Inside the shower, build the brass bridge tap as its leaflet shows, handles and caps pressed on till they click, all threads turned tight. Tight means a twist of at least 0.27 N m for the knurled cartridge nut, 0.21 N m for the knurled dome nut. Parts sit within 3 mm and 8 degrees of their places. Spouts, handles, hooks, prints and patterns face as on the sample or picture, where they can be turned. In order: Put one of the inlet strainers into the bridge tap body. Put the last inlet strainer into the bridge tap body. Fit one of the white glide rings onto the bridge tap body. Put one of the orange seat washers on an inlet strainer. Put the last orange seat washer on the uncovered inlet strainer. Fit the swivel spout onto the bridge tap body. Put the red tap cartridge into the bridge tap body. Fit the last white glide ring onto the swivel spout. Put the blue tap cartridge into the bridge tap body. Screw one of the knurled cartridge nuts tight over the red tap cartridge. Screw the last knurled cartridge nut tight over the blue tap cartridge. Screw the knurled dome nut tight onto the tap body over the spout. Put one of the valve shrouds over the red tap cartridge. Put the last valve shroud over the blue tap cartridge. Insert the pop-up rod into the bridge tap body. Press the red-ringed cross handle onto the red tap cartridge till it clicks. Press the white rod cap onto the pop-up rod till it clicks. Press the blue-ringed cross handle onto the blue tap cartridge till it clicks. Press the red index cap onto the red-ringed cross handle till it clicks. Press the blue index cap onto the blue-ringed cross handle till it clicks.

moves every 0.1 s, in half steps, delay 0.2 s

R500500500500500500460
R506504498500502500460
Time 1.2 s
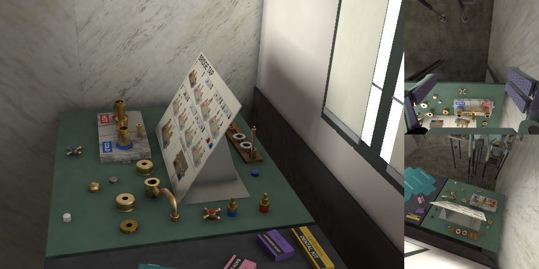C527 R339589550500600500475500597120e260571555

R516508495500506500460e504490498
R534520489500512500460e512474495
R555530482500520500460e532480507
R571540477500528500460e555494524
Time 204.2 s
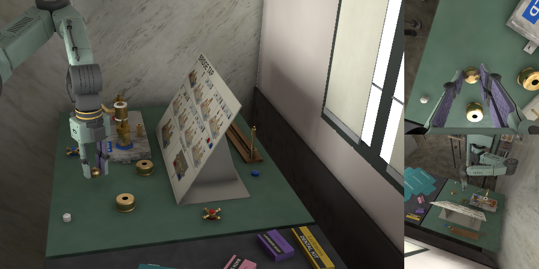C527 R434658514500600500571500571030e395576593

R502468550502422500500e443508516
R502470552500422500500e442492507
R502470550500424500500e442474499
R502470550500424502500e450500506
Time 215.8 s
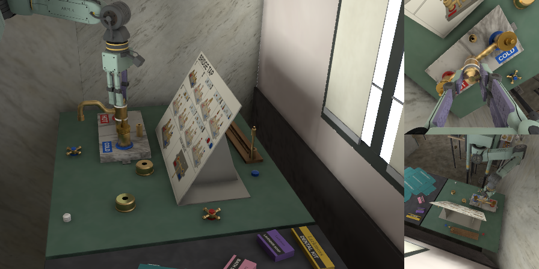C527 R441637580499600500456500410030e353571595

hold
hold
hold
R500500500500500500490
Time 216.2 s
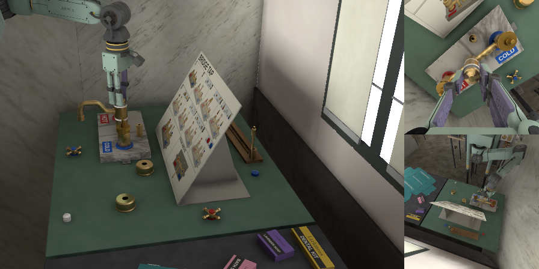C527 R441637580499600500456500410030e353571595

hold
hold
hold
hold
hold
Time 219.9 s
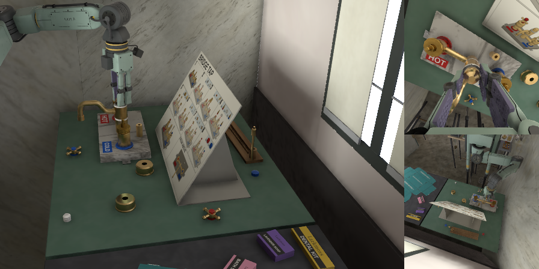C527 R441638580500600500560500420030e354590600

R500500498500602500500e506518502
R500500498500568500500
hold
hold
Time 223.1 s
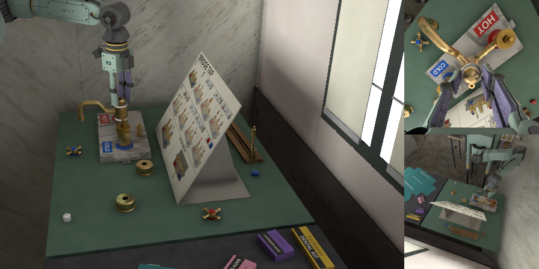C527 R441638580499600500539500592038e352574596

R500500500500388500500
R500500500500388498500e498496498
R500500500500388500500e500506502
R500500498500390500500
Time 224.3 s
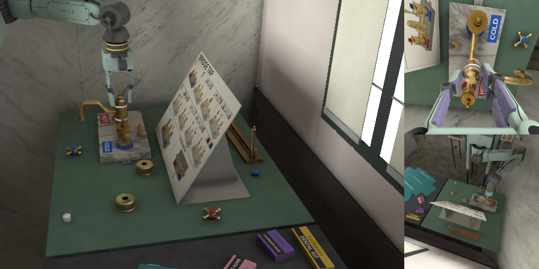C527 R441638580500600500409500458038e352574596

R500498500500434500500
R498498500500474500500
hold
R500500502500500500484
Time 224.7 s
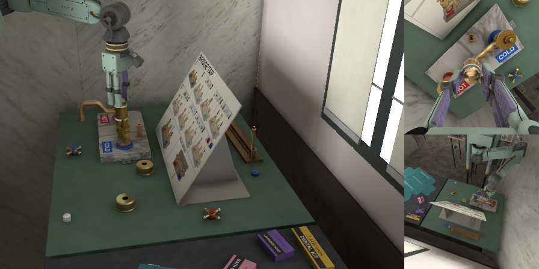C527 R441638580499600500455500411038e352567594

hold
hold
hold
hold
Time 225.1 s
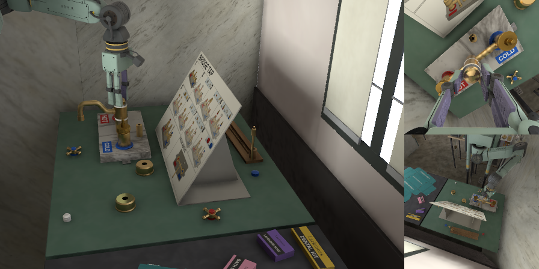C527 R441637580500600500457500410032e352567594

hold
hold
hold
hold
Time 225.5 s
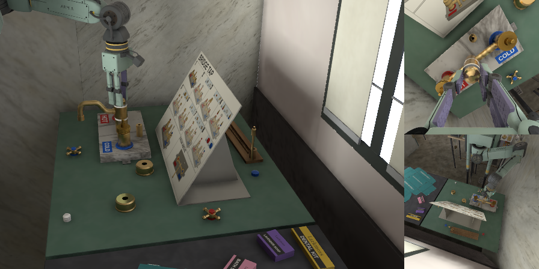C527 R441638580499600500457500410030e352567594

hold
R500500500500546500500
R500500500500590500500e501530512
R500500500500608500500
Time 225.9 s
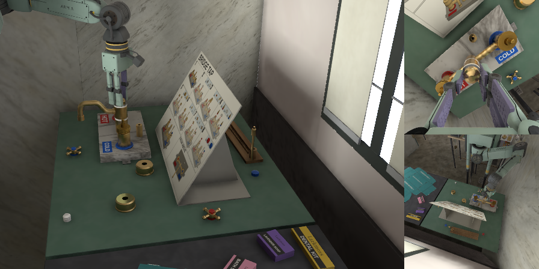C527 R441638580499600500454500411030e352567594

R500500500500608500500
R500500500500610500500e501536512
R500500500500612500500
R500500500500610500500e502534510
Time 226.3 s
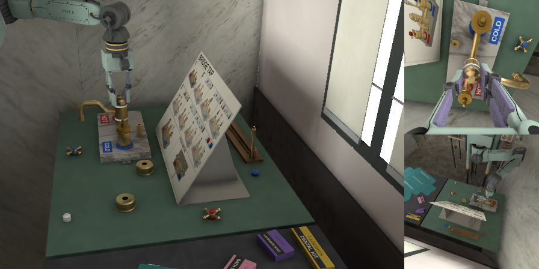C527 R441638580499600500405499469030e352575597

R500500500500612500500
R500500500500612500500e502532508
R500500500500610500500
R500500500500610500500e502528506
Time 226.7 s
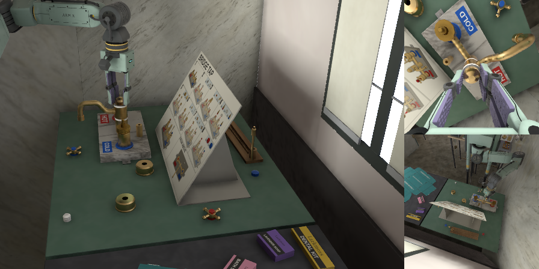C527 R441638580500600500411499546030e353582599

R500500500500610500500
R502500500500610500500e506524504
R502500500500612500500
R502500500500612500500e504512502
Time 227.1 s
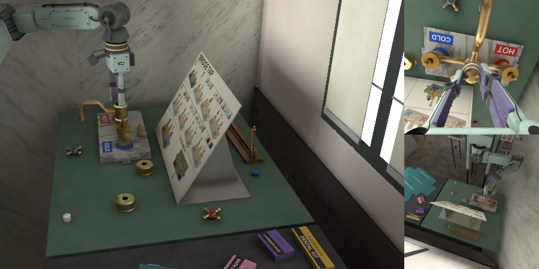C527 R441638580500600500471500596030e354589600

R502500500500610500500e498486498
R502500500500610500500e500488498
R502500500500612500500
R502500500500610500500e502510502
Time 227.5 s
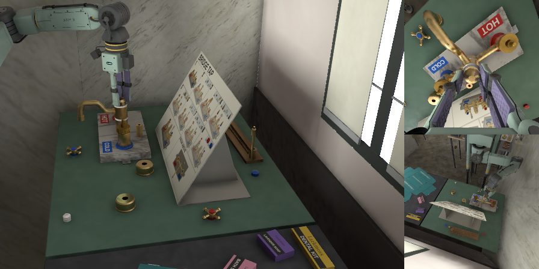C527 R441638580500600500548500588030e354591600

R502500500500610500500e500486498
R502500500500612500500e500486498
R502500500500610500500
R502500500500612500500e504500500
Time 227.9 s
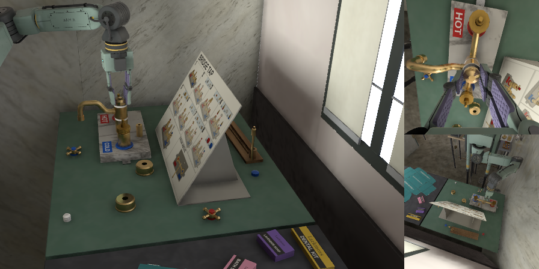C527 R441638580500600500596500527030e354591600

R502500500500612500500e500486498
R502500500502612500500e500496500
R502500500502610500500
R502500500502612500500e504512502
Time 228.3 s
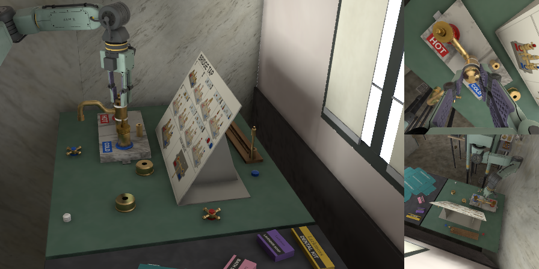C527 R441638580500600500587500450030e354591600

R502500500502612500500e500486498
R502500500502610500500e498484498
R502500500502602500500
R500500500502566500500
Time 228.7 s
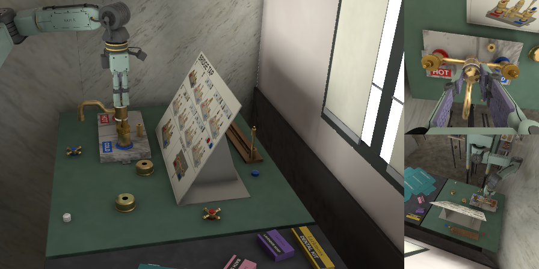C527 R441638580500600500524500403030e354592601

R500500500502528500500
hold
hold
R500500500502500500510
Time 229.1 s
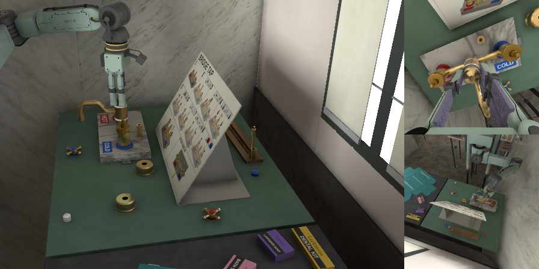C527 R441638580500600500485500401030e355593601

R500500500502500500508
hold
hold
R500500500500492500500
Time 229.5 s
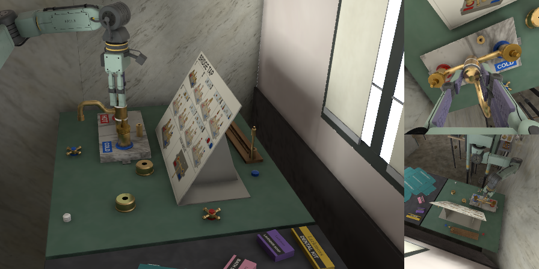C527 R441638580500600500485500401037e355593601

R500500500500454500500e496484498
R500500500500414500500
R500500500500396500500e494472496
R500500500500388500500
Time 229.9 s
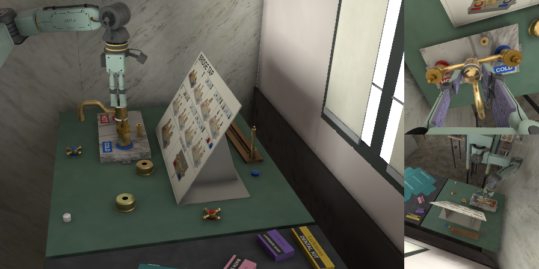C527 R441638580500600500506500400038e355592601

R500500500500386500500e494468494
R500500500500390500500
R500500500500392498500e494468492
R500500500500388498500
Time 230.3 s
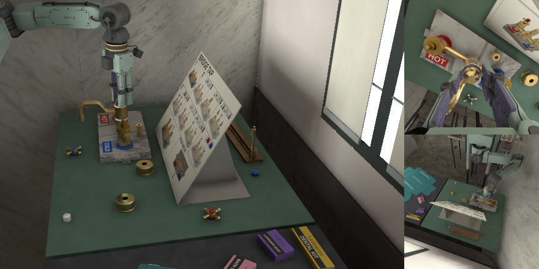C527 R441638580499600500575501434038e354586600

R500500500500390500500e496468492
R500500500500388500500
R500500500500388500500e498466490
R500500500500388500500e497462488
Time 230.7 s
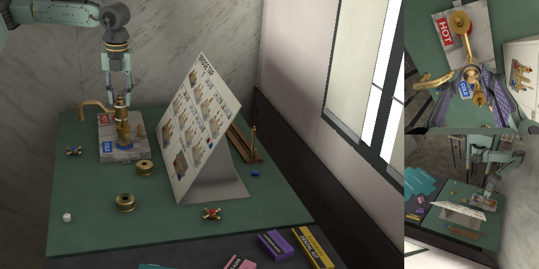C527 R441638580500600500600500508038e353580598

R500498500500388500500e498480494
R500498500500390500500e498498500
R500500500500390498500
R500502500500390500500e500508502
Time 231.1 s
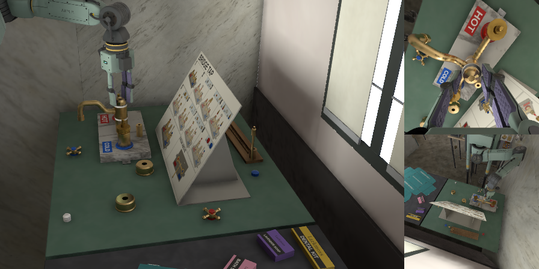C527 R441638580500600500563500577038e352574596

R500500500500386500500
R502500500500388500500e502506502
R500498500500388500500e500502502
R500500498500390500500
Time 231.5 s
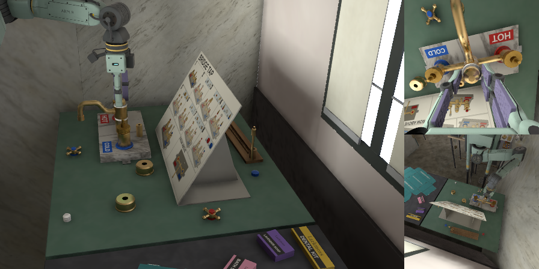C527 R441638580500600500489500599038e352575596

R500500500500388500500e500500500
R500500500500388500500
R500500500500388498500e498498498
R500500500500390500500e498506502
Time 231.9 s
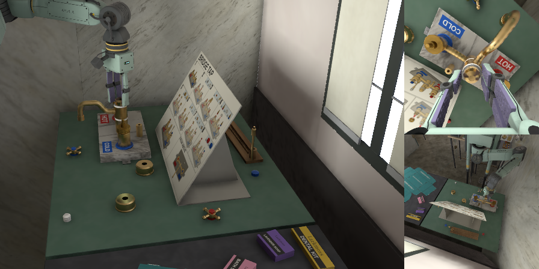C527 R441638580500600500421500562038e353574596

R500500500500388500500
R500500500500390500500e500500500
R500500500500388500500e498502502
R500500500500388500500
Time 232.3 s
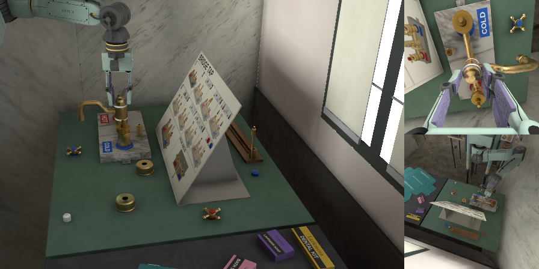C527 R441638580499600500401499487038e352574596

R500500500500390500500
R500500500500396500500e499464486
R500500500500434500500
R500500500500472500500
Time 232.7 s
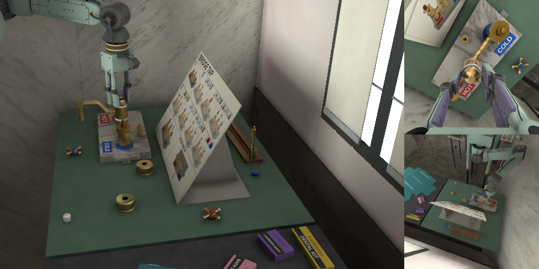C527 R441638580499600500440500420038e352572596

R500500500
R500500502500500500484
hold
R500500500
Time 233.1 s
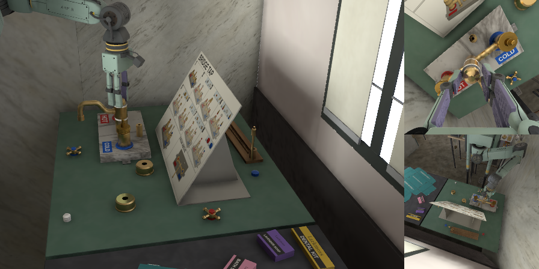C527 R441638580499600500458500409038e352568594

hold
hold
hold
hold
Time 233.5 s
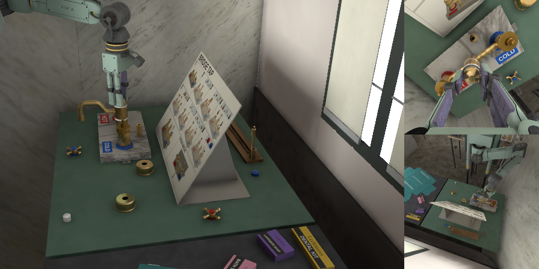C527 R441638580499600500458499409030e352568594

hold
hold
R500500500502500500490
hold
hold
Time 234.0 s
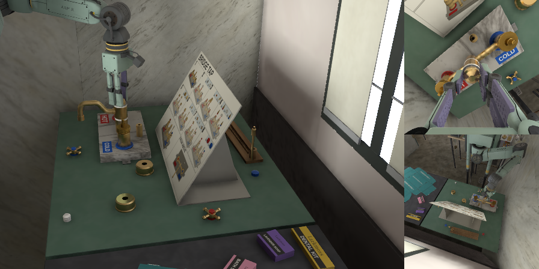C527 R441638580499600500458499409030e352568594

hold
hold
R500500500500546498500
R500500500500590498500
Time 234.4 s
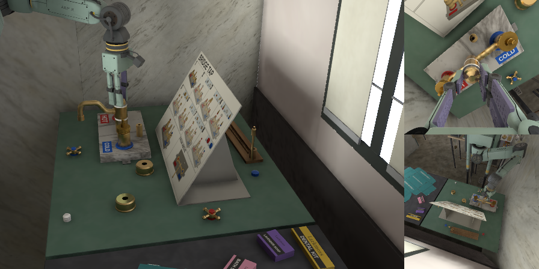C527 R441638580499600500458500409030e352568594

R500500500500610500500e499538514
R500500500500612500500
R500500500500612500500e502532510
R500500500500612500500
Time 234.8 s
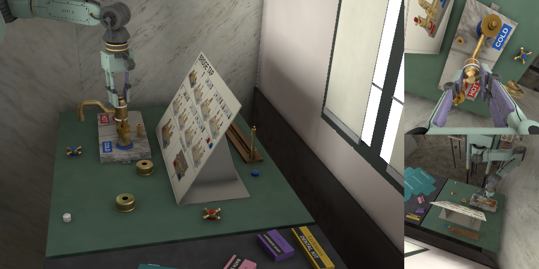C527 R441638580499600500414499449030e352574596

R500500500500610500500e502534510
R500500500500612500500e502530508
R500500500500612500500
R500500500500612500500e504530506
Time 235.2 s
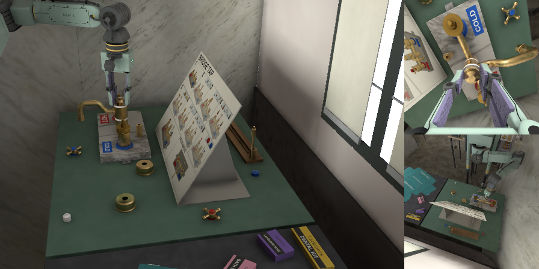C527 R441638580499600500403499526030e353581598

R500500500500610500500
R500500500500610500500e506524504
R500500500500610500500
R500500502500610500500e504526504
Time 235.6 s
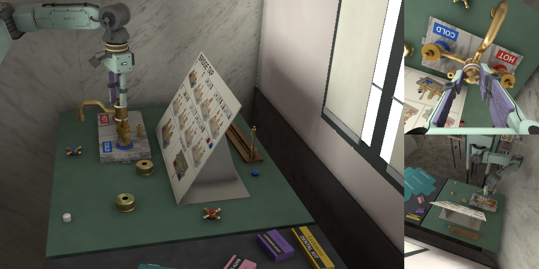C527 R441638580500600500452500588030e354588600

R502500502500612500500e502500500
R502500500500612500500e498484498
R502500500500610500500
R502500500500608500500e506516502
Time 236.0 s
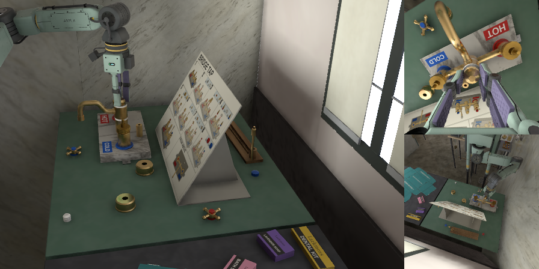C527 R441638580500600500531500595030e354591600

R502500500500610500500e502496500
R502500500500612502500e500482498
R502500500500612502500e502496500
R502500500500612500500
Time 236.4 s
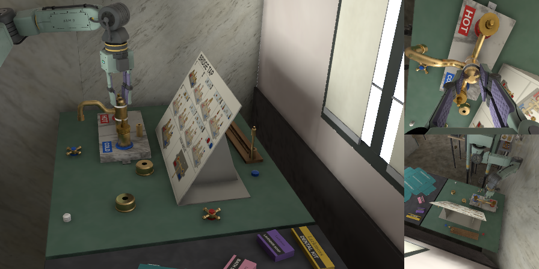C527 R441638580500600500589500546030e354592601

R502500500500612500500e504500500
R502500500500614500500e500484498
R502500500500612500500e502490500
R502500500502612500500
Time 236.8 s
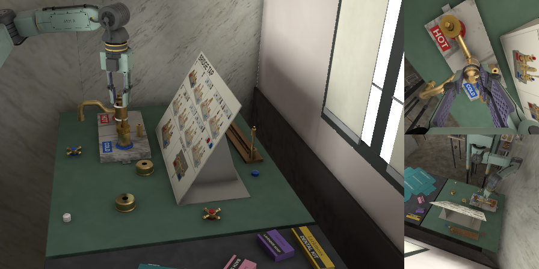C527 R441638580500600500595500468030e354593601

R502500500502612500500e504500500
R502500498502612500500e498484498
R502500500502612500500
R502500500502602500500e504512502
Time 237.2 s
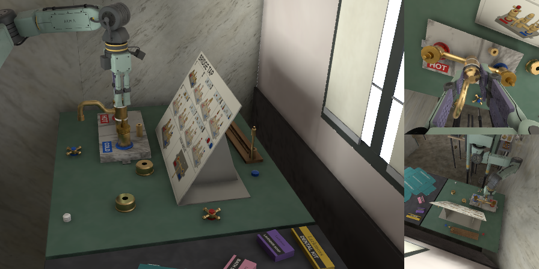C527 R441638580500600500542500409030e354593601

R502500498502568500500
hold
R500500500500486500500
hold
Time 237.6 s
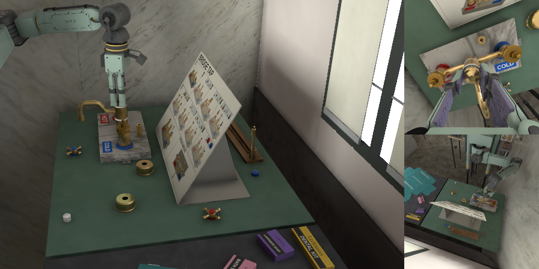C527 R441638580500600500486500401030e355593601

hold
hold
hold
R500500500500496500510
R500500500500496500508
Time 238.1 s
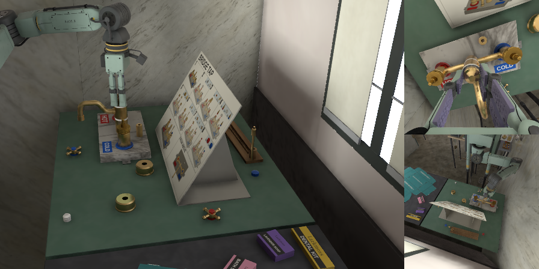C527 R441638580500600500492500400030e355593601

hold
hold
R500498500500486500500
R500498500500460500500
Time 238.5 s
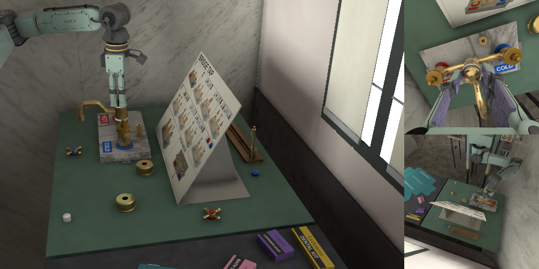C527 R441638580500600500493500400038e355593601

R500498500500438500500e494484498
R500500500500430500500
R500500500500440500500
R500500500500468500500e498488498
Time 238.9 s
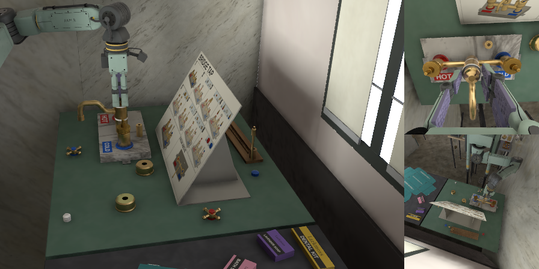C527 R441638580500600500525500403038e354592601

R500500500500490500500
hold
R500500500500500500480
hold
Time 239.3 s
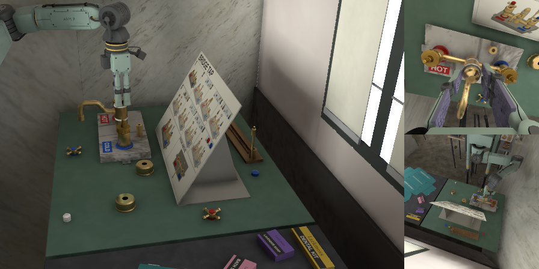C527 R441638580500600500545500411038e354589600

hold
hold
hold
hold
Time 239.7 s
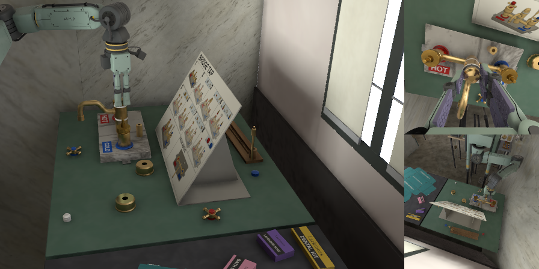C527 R441638580500600500545500411030e354589600

hold
hold
hold
hold
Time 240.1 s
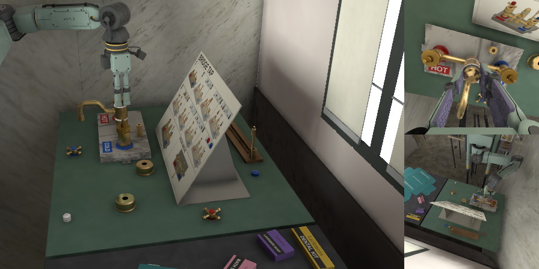C527 R441638580500600500545500411030e354589600

R500500500500518500500
R500500500500534500500
R500500500500544500500
R500500500500542500500
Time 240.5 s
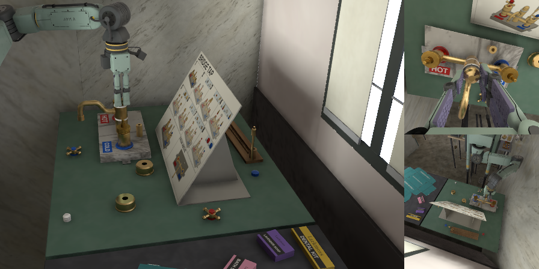C527 R441638580500600500539500408030e354590600

R500500500500530500500
Re498498500
hold
hold
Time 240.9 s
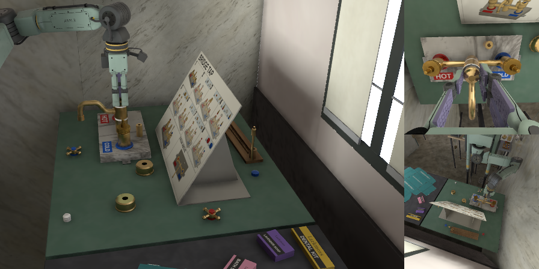C527 R441638580500600500519500402030e354592601

R500500500500506500511
hold
hold
hold
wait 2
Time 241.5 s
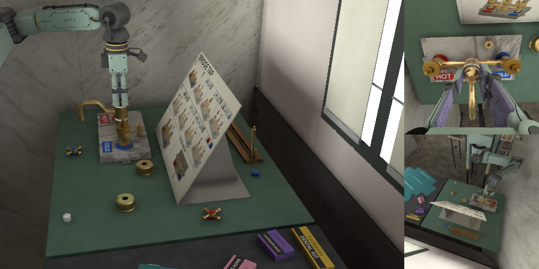C527 R441638580500600500519500402030e354591600

hold
hold
R500488500
R500476500502500500500
R500468498
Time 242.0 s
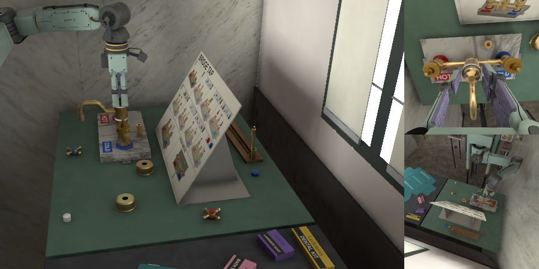C527 R441638580500600500516500401041e354591601

R502466496500500500519
R507470484e510480498
R515478467500498500500e520476499
R529488441500494500500e542478500
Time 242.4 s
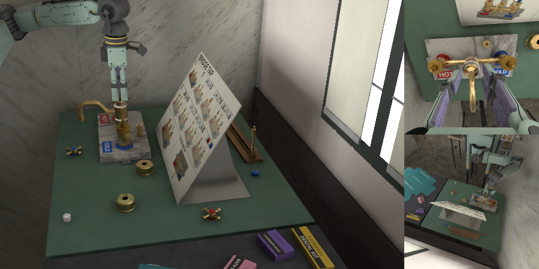C527 R441632580500600500516500401041e355589600

R537498422500492500500e558484501
R542512412500492500500e568486499
R544524404500492500500e578488495
R542538410500492500500e580498494
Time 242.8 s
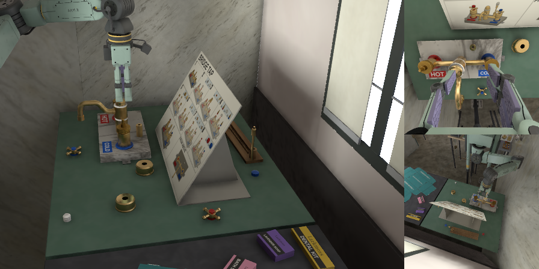C527 R446629569500600500520500402060e363584600

R542550412500492500500e580508494
R540560418498492498500e581512488
R535566421498492498500e575518487
R531570429498492498500e571524485
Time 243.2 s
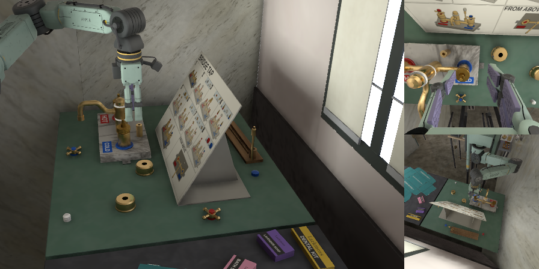C527 R455636550499600501526501403060e380583599

R527568439500494500500e565526485
R520560455500494500500e549524488
R513546471e530524493
R505534488498498498500e510518498
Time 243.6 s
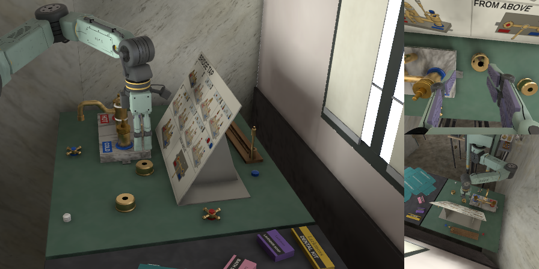C527 R462650535500600501531501405060e396587595

R500526496
R500514500
R500504502
hold
